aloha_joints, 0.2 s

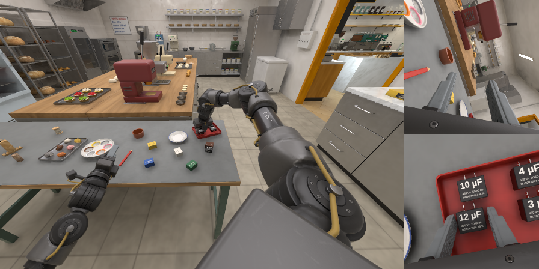R joints 102 54 -124 66 -53 1 -49, 641 -600 873, 36 -17 -92, -43 -90 0, 46. L joints 48 6 -62 84 9 -25 -79, 692 -114 978, 78 -63 0, -32 -39 87, 46. Torso joints 679. Camera 111 -63 1391, 56 -58 -59, -72 -69 0
[0.846, 0.107, -1.089, 1.472, 0.153, -0.436, -1.382, 0.42, 1.784, 0.935, -2.160, 1.149, -0.921, 0.023, -0.855, 0.42, 0.679]

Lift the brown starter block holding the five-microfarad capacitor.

[0.846, 0.107, -1.089, 1.472, 0.153, -0.436, -1.382, 0.42, 1.784, 0.934, -2.160, 1.149, -0.921, 0.024, -0.855, 0.47, 0.679]
